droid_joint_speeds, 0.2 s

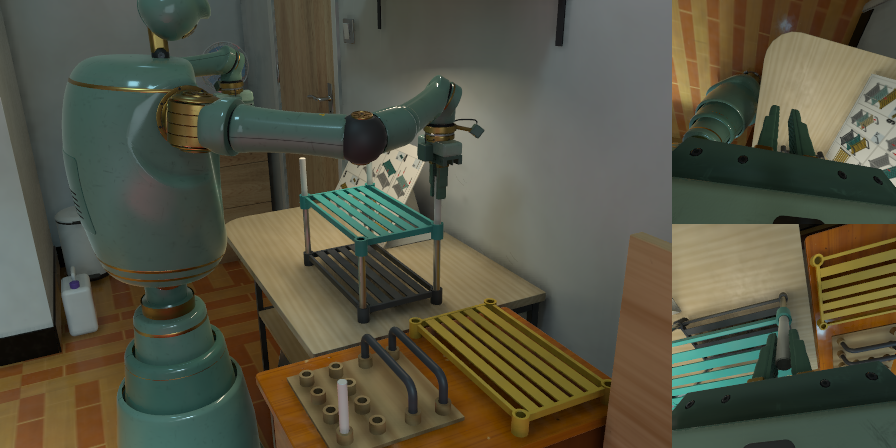R joints 88 44 -76 76 124 -120 77, 560 -318 273, -2 -1 -100, -8 -100 1, 15. L joints 100 89 -87 127 133 -117 -17, 342 398 311, 1 -1 -100, 100 -8 1, 14. Torso joints 345. Base. Camera -236 -1413 714, 41 84 -35, 89 -46 -5

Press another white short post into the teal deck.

[-0.08, 0.01, 0.01, 0.01, -0.09, 0.08, -0.05, 1.00, 0.00, 0.01, 0.00, 0.00, 0.00, 0.00, 0.00, 0.88, 0.000, 0.000, 0.000, 0.00]
